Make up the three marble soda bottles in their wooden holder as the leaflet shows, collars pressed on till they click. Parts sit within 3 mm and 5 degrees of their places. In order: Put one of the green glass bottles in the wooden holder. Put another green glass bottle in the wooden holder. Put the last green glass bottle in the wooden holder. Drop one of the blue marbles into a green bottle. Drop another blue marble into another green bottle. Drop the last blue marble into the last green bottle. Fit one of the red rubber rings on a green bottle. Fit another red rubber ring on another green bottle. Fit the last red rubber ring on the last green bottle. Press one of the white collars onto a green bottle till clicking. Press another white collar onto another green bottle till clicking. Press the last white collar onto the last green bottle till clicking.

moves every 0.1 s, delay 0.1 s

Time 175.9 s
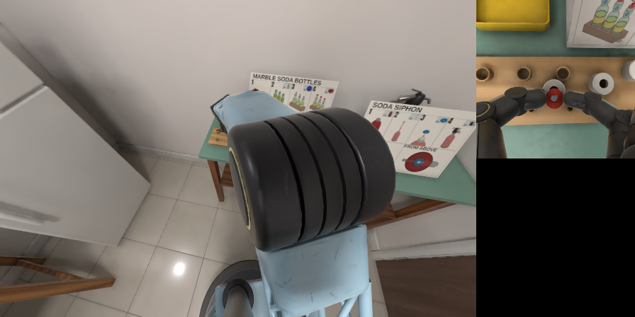C555 R498654396514589543597497474020t500476658i530613666m500519660r470614665e513537269 E583555

R521466490500503500500e526482485
R531467486500503500500e535480483
R537467483500503500500e531479479
R538466482500504501500
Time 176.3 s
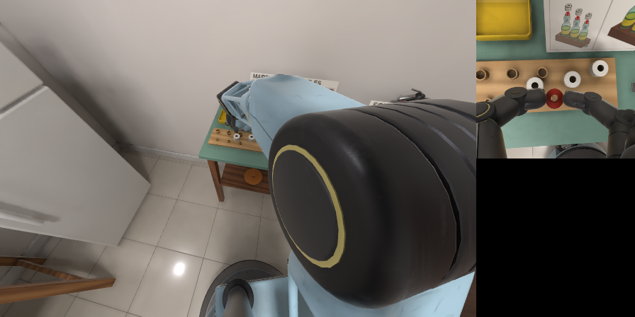C555 R511638391516589543595497470020t500476658i530613666m500519660r470613666e525527260 E583555

R537466482499504500500
R538467482499504500500
R538467482499504500500
R539467481499505500500
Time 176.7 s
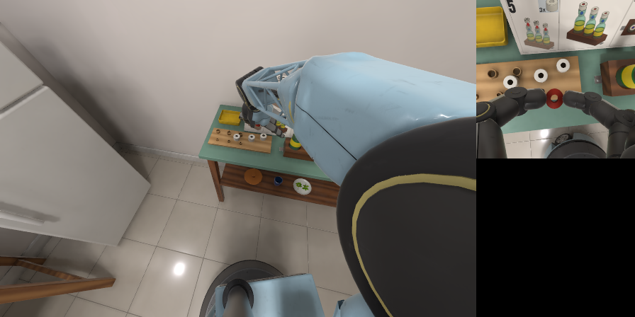C555 R527623383518589542593498465020t500476658i530613666m500519660r470613666e533519248 E583555

R540468482499505500500
R541470483499504500500
R543473484500504500500
R546477484500505500500
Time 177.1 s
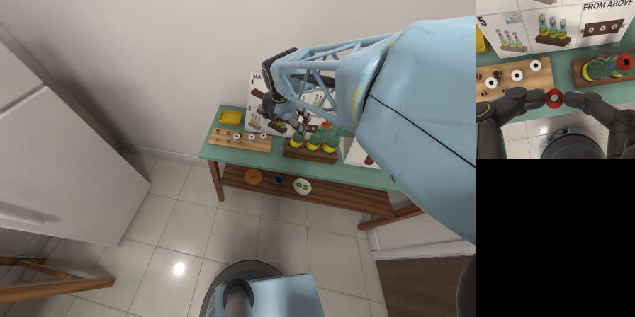C555 R545610375520589541591498459020t500476658i530613666m500519660r470613666e538513237 E583555

R549484485499506499500
R550490487499506499500
R551496490500506500500
R553501491500506500500
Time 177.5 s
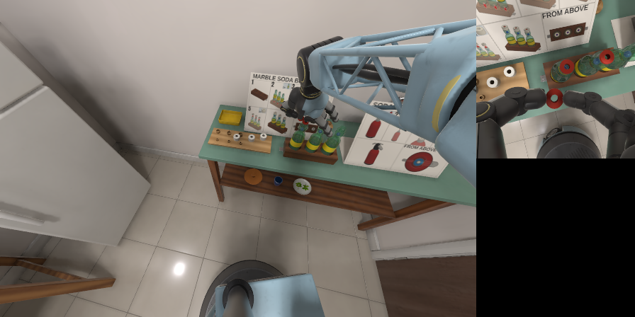C555 R567606369524589538587498451020t500476658i530613666m500519660r470613666e543511232 E583555

R553507492500506500500
R552510493500506500500
R551511493500506499500
R547511494500505499500
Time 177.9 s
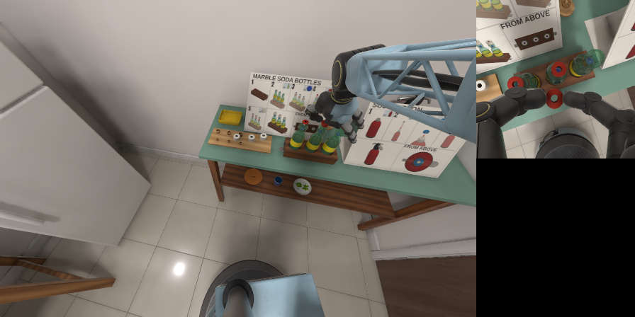C555 R590609366527589536582498443020t500476658i530613666m500519660r470613666e548512233 E583555

R539510496500505500500
R533508496500504500500
R522507497500503499500
R512507498
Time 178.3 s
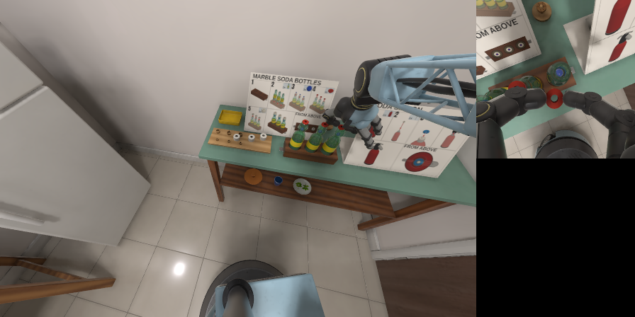C555 R604613364529589534579498439020t500476658i530613666m500519660r470613666e552514235 E583555

hold
R502501499
hold
R500500500
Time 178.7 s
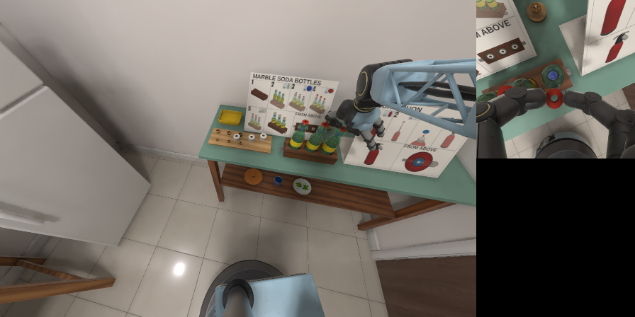C555 R606615364530589534579497438020t500476658i530613666m500519660r470613666e553514236 E583555

R500500501
R503500505
R507501510
R510502513
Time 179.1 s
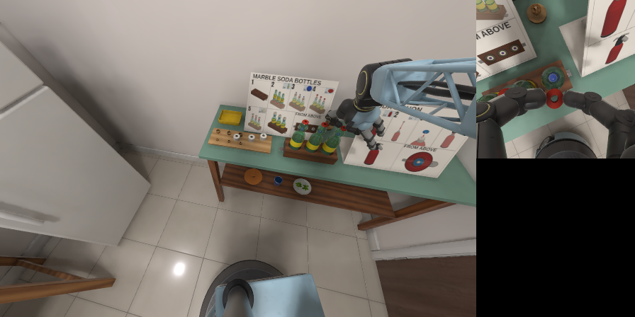C555 R607615366530589534579497438020t500476658i530613666m500519660r470613666e554515239 E583555

R510501513
R507503510
R504504506
R502505503
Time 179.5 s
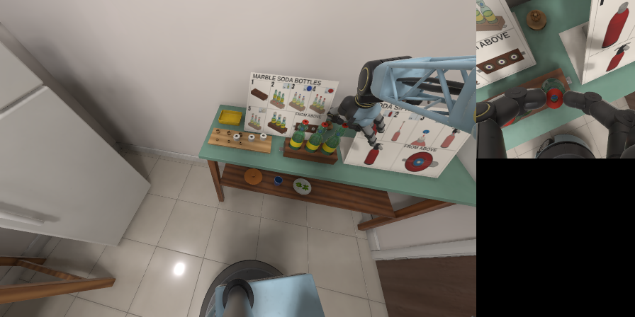C555 R610616371530589534579497438020t500476658i530613666m500519660r470613666e556518242 E583555

R501505500t500501500
R500504500m500499500
R500503500t500499500m500501500
R500502500
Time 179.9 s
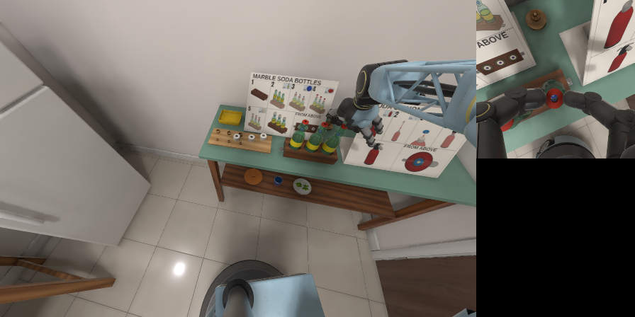C555 R611618371530589534579497438020t500476658i530613666m500520660r470613666e556519244 E583555

R500502499t500500499m500499500
Rt500500499m500500499
Rt500498500m500502500
Rt500493501i500501499m500507500r500501499
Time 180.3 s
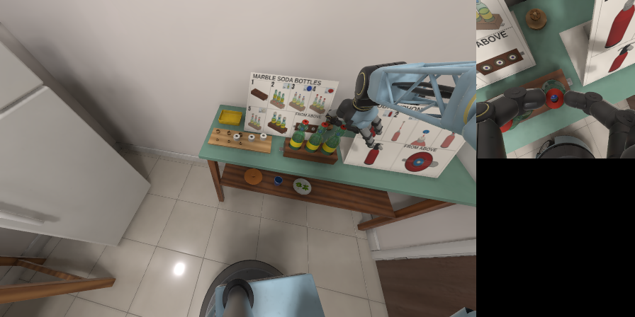C555 R611619371530589534579497438023t500475657i530613666m500521660r470613666e556519244 E583555

Rt500491501i500506496m500510500r500506495
Rt500494500i500509494m500507499r500509493
Rt500498500i500508494m500503500
Ri500505496r500505496
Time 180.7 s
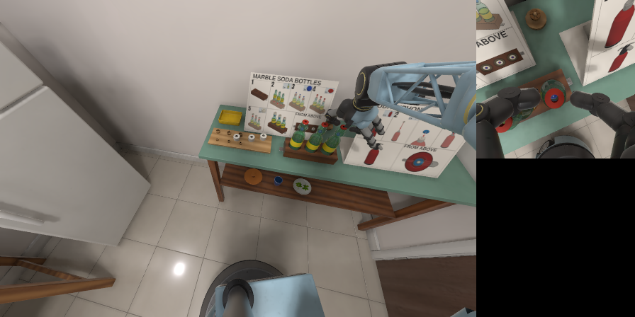C555 R611619371530589534579497438038t500468658i530621660m500529660r470620660e556519244 E583555

Ri500503497r500504497
hold
hold
R497494500t500497500i500504496m500503500
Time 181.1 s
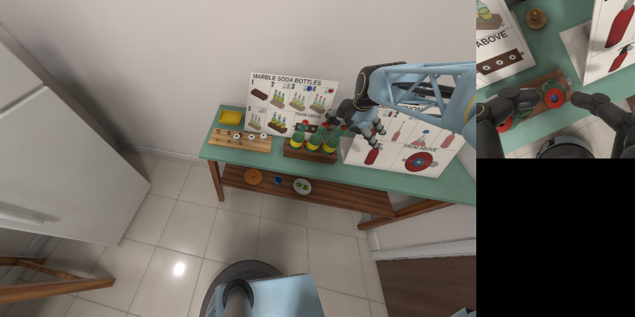C555 R611619371530589534579497438038t500468658i530621660m500529660r470624657e556519244 E583555

R492488500500499500500t500496500i500505496m500504500
R482488501500498500500
R473492502500497500500i500503497
R461495503499495500500
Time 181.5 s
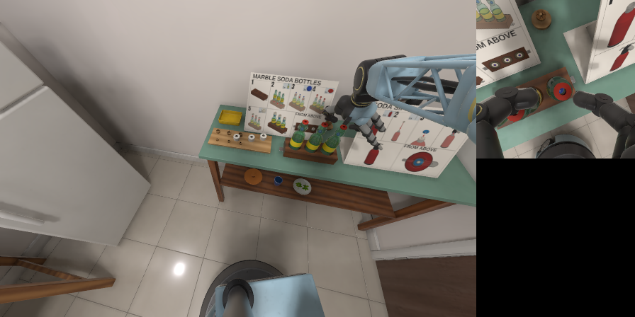C555 R604615372529589535580497440045t500465658i530625657m500533660r470624657e553517242 E583555

R453494503499494500500
R449493503500494499500
R447494504500494499500
R446496504499494500500
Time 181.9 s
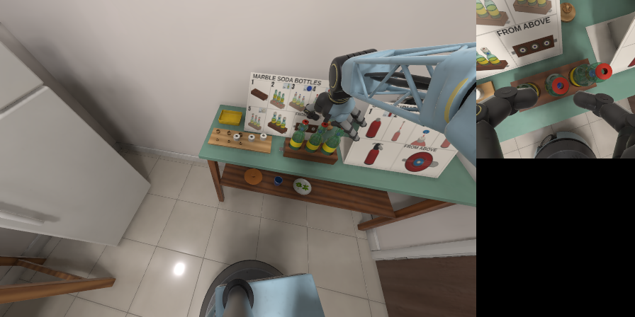C555 R582612373527589537585496448045t500465658i530625656m500533660r470624657e546515239 E583555

R446497506499494500500
R446500508499493500500
R446503510499493500500
R448506512499494500500
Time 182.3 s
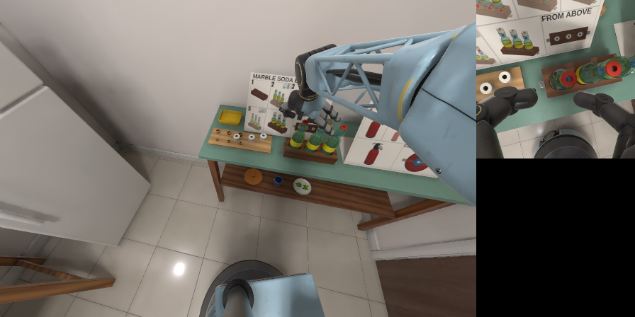C555 R558612377524589538590495457045t500465658i530625656m500533660r470624657e540515240 E583555

R449508513500494500500
R449511514500494500500
R450513516500494500500
R451515518499494499500
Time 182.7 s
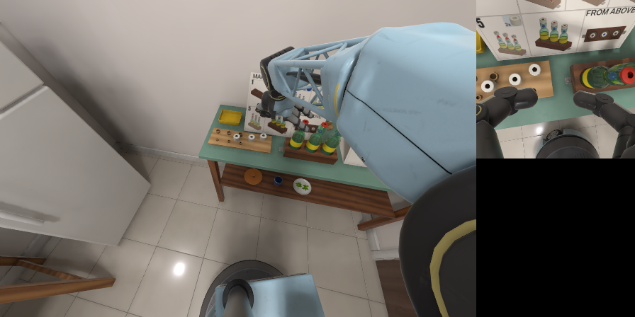C555 R538616382521590539593494464045t500465658i530625656m500533660r470624657e536517245 E583555

R453517519499495499500
R453519519500495500500
R454520518500494500500e490517523
R457524517500494500500e493518525
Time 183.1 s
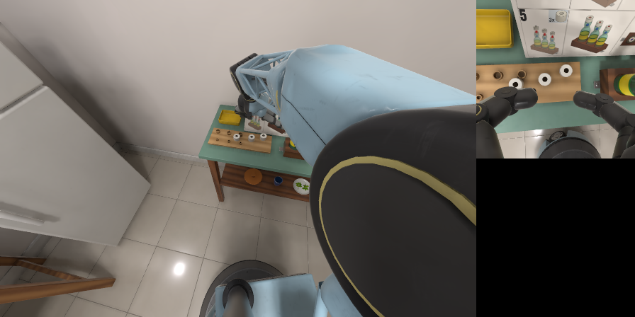C555 R515625392519590539596492473045t500465658i530625656m500533660r470624657e528525258 E583555

R461531516501495500500e490520525
R467539513501496500500
R475543509
R486542505500499501500
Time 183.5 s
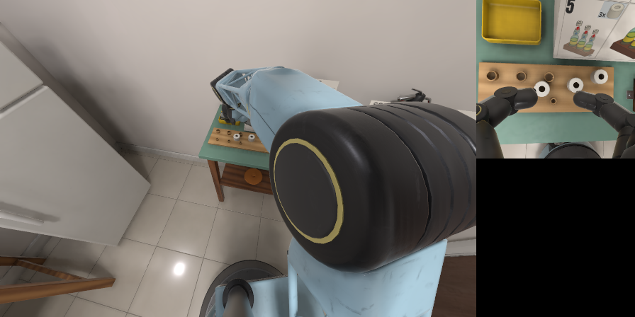C555 R501641398517590540597492478045t500465658i530625656m500533660r470624657e522534268 E583555

R493536502
R498526500501499500500
R499518499
R499508500
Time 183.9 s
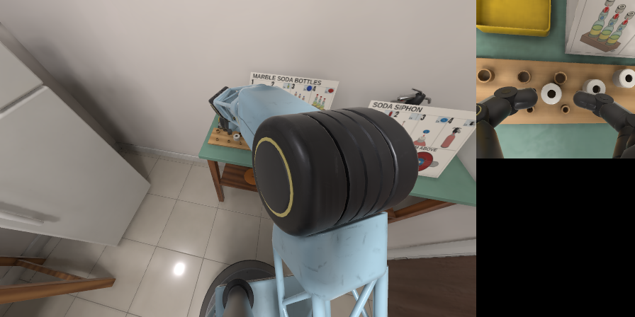C555 R498653398516590541597492479045t500465658i530625656m500533660r470624657e520539272 E583555

R501503500
hold
hold
R501505499
R500511499
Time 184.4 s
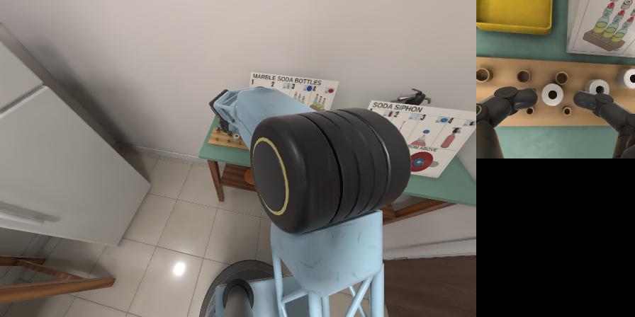C555 R499654398516590541597492479045t500465658i530625656m500533660r470624657e520539273 E583555

R500513500
R500512500
R500511499
R500511499
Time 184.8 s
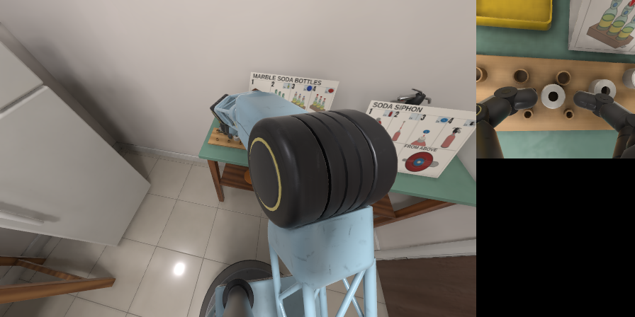C555 R499659398516590541597492479045t500465658i530625656m500533660r470624657e519541274 E583555

R500511500
R500510500
hold
R500501499
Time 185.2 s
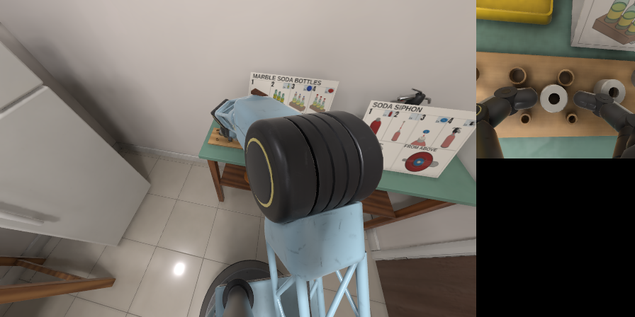C555 R499664398516590541597492479045t500465658i530625656m500533660r470624657e518543276 E583555

hold
R500500500t500502500m500496500
Rt500503500m500495500
Rt500503500m500495500
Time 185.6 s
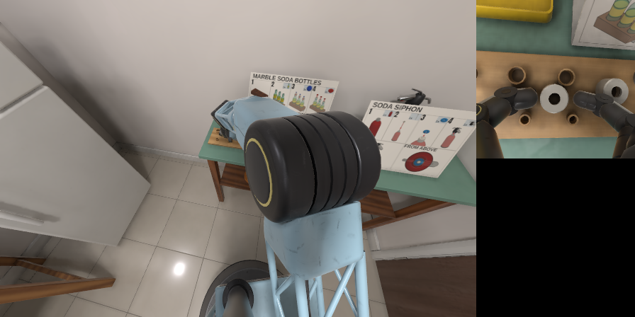C555 R499664398516590541597492479043t500465658i530625656m500532660r470624657e518543276 E583555

Rt500506500m500495500
Rm500495500
Rt500505500m500495500
Rt500501499i500499501m500495498
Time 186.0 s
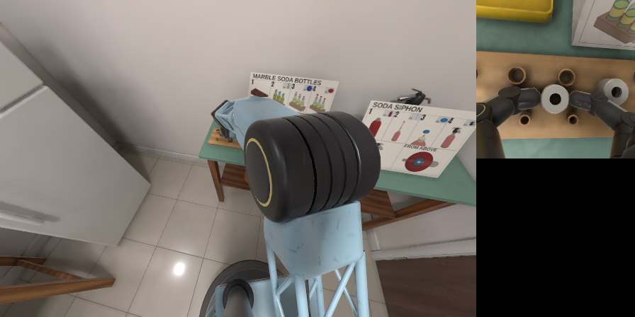C555 R499664398516590541597492479033t500470658i530625656m500526661r470624657e518543276 E583555

Rt500508496i500494505m500484492r500494505
Rt500515492i500493506m500474485r500493506
Rt500517491i500492506m500473484r500492506
Rt500519492i500492506m500472485r500492506
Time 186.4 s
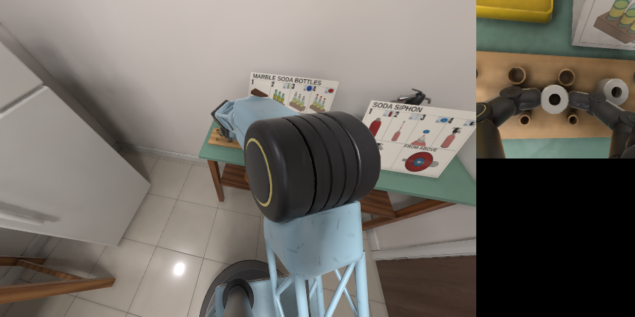C555 R499664398516590541597492479029t500471657i530620661m500524659r470619662e518543276 E583555

Ri500492506r500492506
Ri500492505r500492505
Rt500518491i500492505r500492505
Ri500492505r500492505
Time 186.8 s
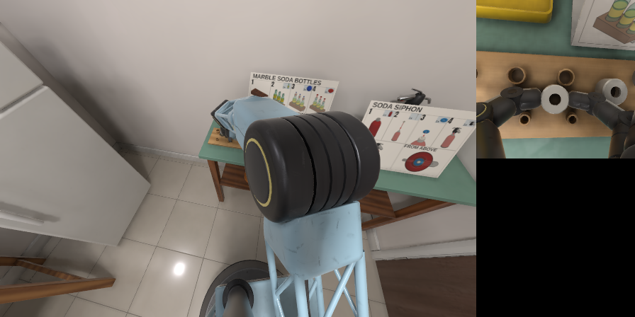C555 R499664398517590541597492479029t500472657i530609668m500524659r470614665e518543276 E583555

R499497500i500492505r500492505
R499490500i500492505r500492505
R502481498i500492504r500492505
R507473495500502501500r500492505
